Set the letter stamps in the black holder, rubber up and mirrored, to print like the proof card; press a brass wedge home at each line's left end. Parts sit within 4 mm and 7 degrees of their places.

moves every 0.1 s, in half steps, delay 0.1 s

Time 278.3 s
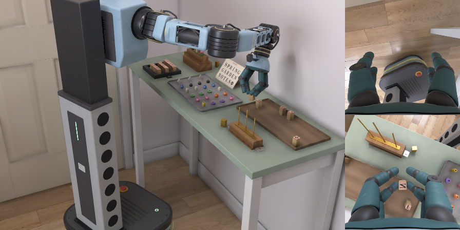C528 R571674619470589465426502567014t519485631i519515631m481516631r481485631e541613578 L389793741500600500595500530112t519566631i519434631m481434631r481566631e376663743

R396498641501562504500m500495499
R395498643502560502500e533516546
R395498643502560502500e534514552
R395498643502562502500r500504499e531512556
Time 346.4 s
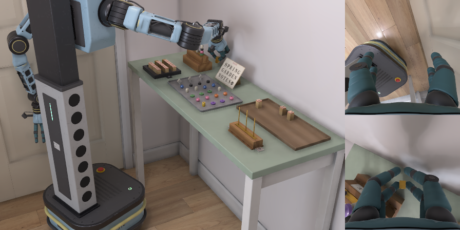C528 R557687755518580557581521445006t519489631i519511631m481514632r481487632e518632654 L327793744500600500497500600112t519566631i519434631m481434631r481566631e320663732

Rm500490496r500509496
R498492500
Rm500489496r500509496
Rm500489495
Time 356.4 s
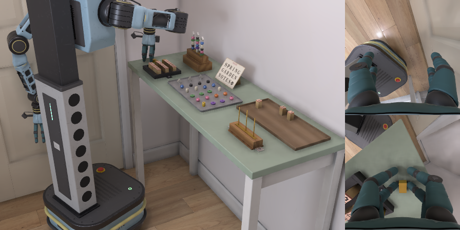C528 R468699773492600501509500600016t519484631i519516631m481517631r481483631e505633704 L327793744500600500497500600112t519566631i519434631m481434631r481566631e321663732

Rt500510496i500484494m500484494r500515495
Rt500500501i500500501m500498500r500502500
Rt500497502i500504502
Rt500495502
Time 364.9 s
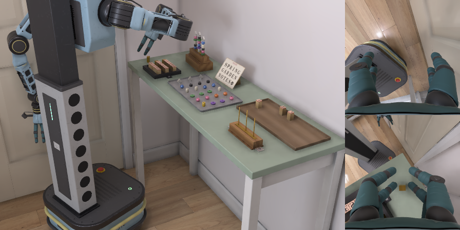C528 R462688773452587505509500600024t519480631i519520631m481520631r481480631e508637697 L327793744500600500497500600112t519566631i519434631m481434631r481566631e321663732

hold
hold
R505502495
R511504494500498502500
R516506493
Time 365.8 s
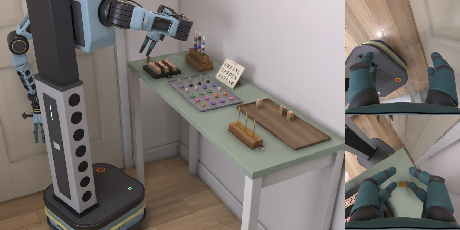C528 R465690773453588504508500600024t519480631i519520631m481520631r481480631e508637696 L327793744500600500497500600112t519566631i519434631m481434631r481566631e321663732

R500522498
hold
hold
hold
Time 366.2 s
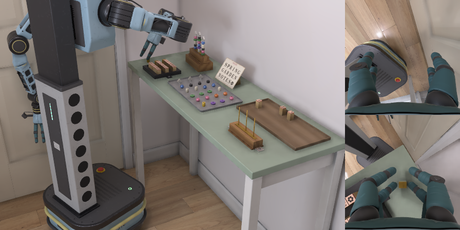C528 R465694773453588504508500600024t519480631i519520631m481520631r481480631e508639696 L327793744500600500497500600112t519566631i519434631m481434631r481566631e321663732

Rt500505500i500495500m500496500r500504500
hold
Rt500505500i500495500m500496500r500504500
Rt500503500i500496500m500496500r500504500
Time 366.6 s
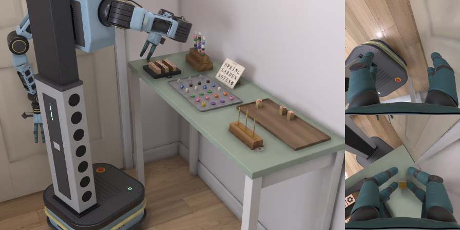C528 R465694773453588504508500600016t519484631i519517631m481517631r481483631e508639696 L327793744500600500497500600112t519566631i519434631m481434631r481566631e321663732

Rt500503499i500496499m500496499r500503499
Rt500506498i500491497m500491497r500509497
Rt500509495i500485493m500484493r500515493
Rt500508496i500486493m500484493r500516493
Ri500492496m500485494r500514494
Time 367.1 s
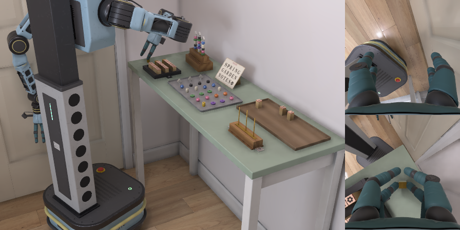C528 R465694773453588504508500600001t519491629i519508629m481515631r481485630e508639696 L327793744500600500497500600112t519566631i519434631m481434631r481566631e321663732

R498492498t500500501i500499499m500490496r500510496e503490503
R498482498t500495502i500506502m500497499r500502499
R500466498
R500456498t500498500i500502501m500495498r500505498
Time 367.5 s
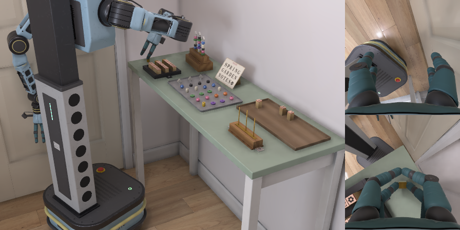C528 R465693773453588504508500600000t519491629i519506627m481515631r481485630e508638696 L327793744500600500497500600112t519566631i519434631m481434631r481566631e321663732

R500452498t500505498i500494497m500488495r500513495
R498456498t500509496i500488494m500482492r500518492
R500470498i500489495
R500484498t500503499i500496499m500487495r500513495
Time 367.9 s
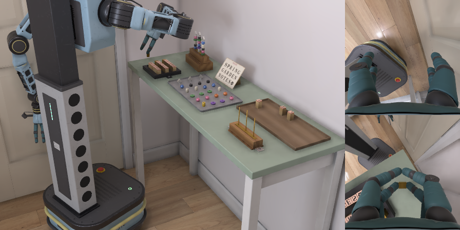C528 R465686773453588504508500600000t519492628i519505627m481515630r481485630e509635696 L327793744500600500497500600112t519566631i519434631m481434631r481566631e321663732

Rt500496502i500506503m500497499r500503499
Rt500495503i500507503r500502500
Ri500505502m500497499
R499498496500502500500t500502499i500497499m500490497r500510497
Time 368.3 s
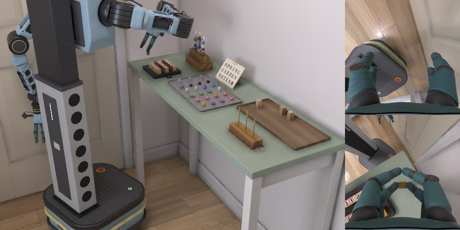C528 R465684773453588504508500600002t519490629i519508629m481515630r481485630e509634696 L327793744500600500497500600112t519566631i519434631m481434631r481566631e321663732

R500496490500510500500t500508496i500488494m500483493r500517493
R502496480500522500500t500508496m500484493
R505496468500540498500t500504498i500493497m500485494
R505498456500558498500t500498501i500503502m500494498r500506498
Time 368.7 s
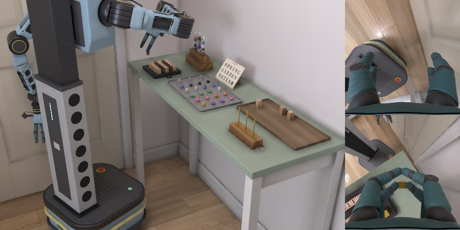C528 R465683772453588506513500599000t519493628i519505627m481514630r481485631e511634694 L327793744500600500497500600112t519566631i519434631m481434631r481566631e321663732

R508498444500572500500t500495502i500506503m500498499r500503499e534494407
R510498437500582500500i500506502
R510498433500586502500t500499500i500502500m500495498r500506498
R508498432498586502500t500505498i500494497m500488495r500512495
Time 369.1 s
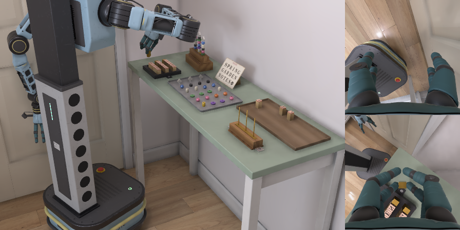C528 R467683764460589524550499586004t519489630i519509629m481516631r481485631e516634680 L327793744500600500497500600112t519566631i519434631m481434631r481566631e321663732

R507498438498580502500t500509496i500487494m500482492r500517492
R507502448498568500500r500517493
R505516466500546500500r500517493
R504528482500524500500t500499500i500501500m500492497r500508497
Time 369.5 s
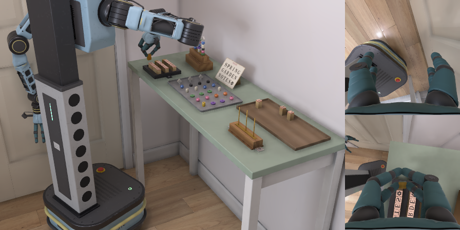C528 R469683754475589539585500553000t519493628i519505627m481515630r481486630e518633665 L327793744500600500497500600112t519566631i519434631m481434631r481566631e321663732

R501526494t500495502i500507502m500498499r500502499
Rt500495502
Rt500498501i500503501m500494498r500506498
Rt500505498i500492497m500487495r500513495
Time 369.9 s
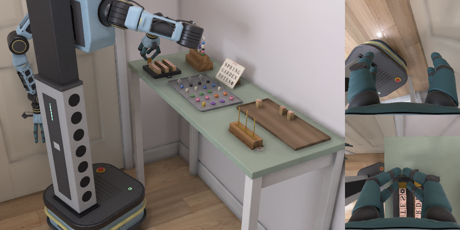C528 R469687752480589542590500544004t519489629i519509628m481516630r481485630e518635662 L327793744500600500497500600112t519566631i519434631m481434631r481566631e321663732

Rt500509496i500487494m500482492r500518492
R500500498i500488495
R499506496502498500500t500503499i500496499m500486495r500513495
R499512494502496498500t500495502i500506503m500497499r500503499
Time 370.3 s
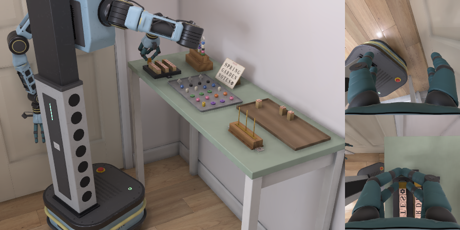C528 R469687752480589542590500544000t519493628i519505627m481514630r481486630e518635662 L327793744500600500497500600112t519566631i519434631m481434631r481566631e321663732

R499516496i500507503m500498500r500502500
R500518498
R500516500t500502499i500497498m500490496r500510496
R500514500t500509497i500488495m500483493r500517493
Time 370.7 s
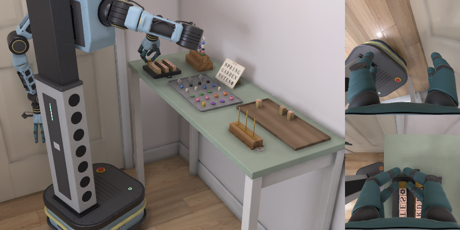C528 R469690751479588542589499546006t519488630i519510629m481516631r481484631e517636661 L327793744500600500497500600112t519566631i519434631m481434631r481566631e321663732

R500510498t500509496i500487494m500482492r500518492
R500506498
Rt500499500i500501500m500491497r500508497
Rt500495502i500507502m500498499r500502499
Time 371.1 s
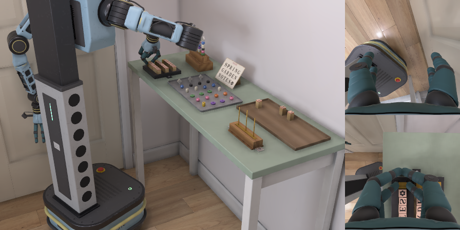C528 R469692751479588542589499546000t519493628i519505627m481514630r481486630e517636661 L327793744500600500497500600112t519566631i519434631m481434631r481566631e321663732

Rt500495502
Rt500498501i500503501m500494498r500506498
Rt500505498i500493497m500487495r500513495
Rt500497502i500505503m500499501r500501501
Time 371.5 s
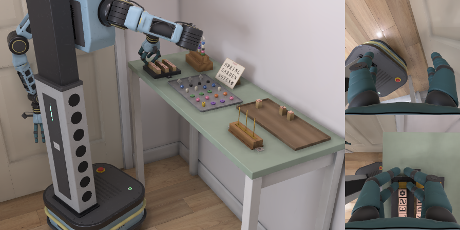C528 R470692751479588542589499546006t519488630i519510629m481515630r481485630e517636661 L327793744500600500497500600112t519566631i519434631m481434631r481566631e321663732

Rt500496502i500506503
Rt500492502i500510503m500502501r500498501
hold
hold
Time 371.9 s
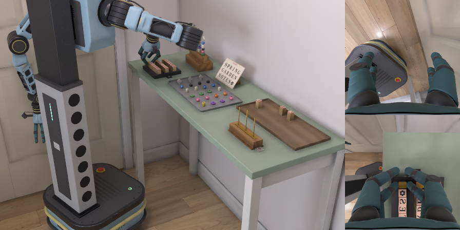C528 R470692751480588542589499546012t519486631i519514631m481516632r481484632e517636661 L327793744500600500497500600112t519566631i519434631m481434631r481566631e321663732

hold
R498500500t500497500i500504500m500503499r500497499
Ri500503500
hold
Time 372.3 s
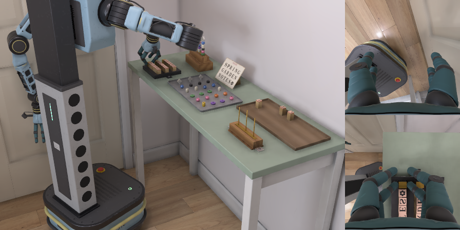C528 R469692751480588542589499546021t519482631i519518631m481518631r481482631e517636661 L327793744500600500497500600112t519566631i519434631m481434631r481566631e321663732

hold
Rr500499500
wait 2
R500498498
R500496498
R500490500
R498486500
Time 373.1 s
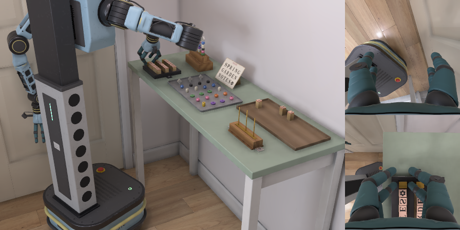C528 R469692751480588542589499546023t519480631i519520631m481520631r481480631e517636661 L327793744500600500497500600112t519566631i519434631m481434631r481566631e321663732

R494482499500502502500
R491480496500504502500e504492501
R482484490e503492503
R476488487
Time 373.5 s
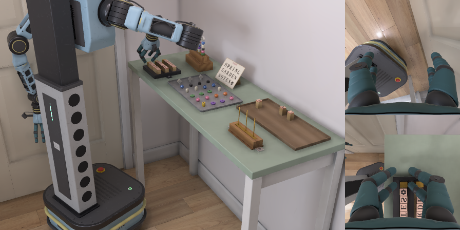C528 R469689751479588542589499545023t519480631i519520631m481520631r481480631e517636661 L327793744500600500497500600112t519566631i519434631m481434631r481566631e321663732

R478496489
R483502492
R493510496
R496512499
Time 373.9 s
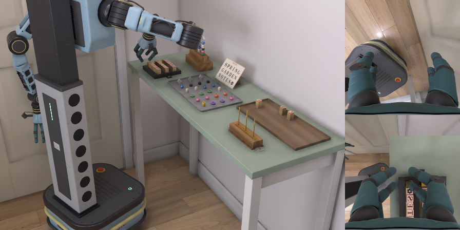C528 R465688749480588542590499544023t519480631i519520631m481520631r481480631e518635662 L327793744500600500497500600112t519566631i519434631m481434631r481566631e320663732

R498514502
R498514502
R500518502m500501501
R500520502500500502500m500502502
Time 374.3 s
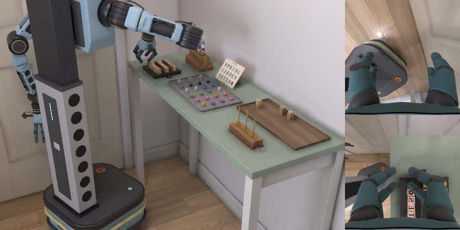C528 R465689749480588543590499544023t519480631i519520631m481519630r481480631e517636662 L327793744500600500497500600112t519566631i519434631m481434631r481566631e320663732

hold
R498516502m500502503
R498504498
R500492498m500503504
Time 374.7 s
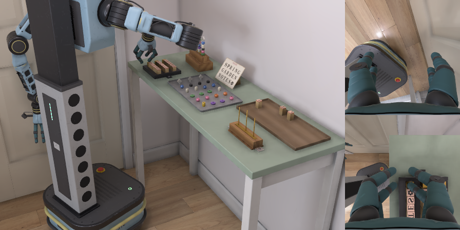C528 R465690750481588543590498544023t519480631i519520631m481519629r481480631e517636662 L327793744500600500497500600112t519566631i519434631m481434631r481566631e321663732

R504488499
R511488504m500503503
R519492508m500501500
R524500511m500499498
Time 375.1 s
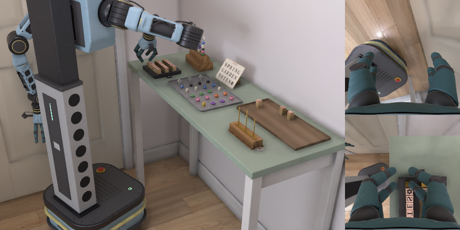C528 R466688750479588542590500544023t519480631i519520631m481522633r481480631e518636662 L327793744500600500496500600112t519566631i519434631m481434631r481566631e320663731

R521512509m500498498
R513520505t500501500i500499500m500496498
R506526501t500504499i500494499m500492498r500505499
R502524500t500501500i500499500m500499500r500499500
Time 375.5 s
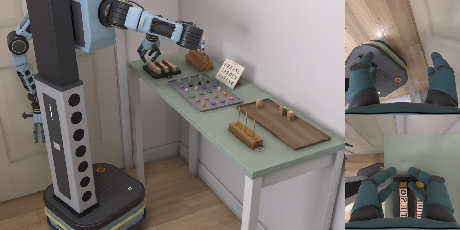C528 R469690751479588542590500544023t519481631i519519631m481519631r481480631e518636661 L327793744500600500497500600112t519566631i519434631m481434631r481566631e320663732

Rt500504499i500495499m500495499r500505499
Rt500499501i500502501m500502501r500500501
hold
Rt500502501i500498501m500501501r500503501
Rt500506498i500491497m500491497r500508497
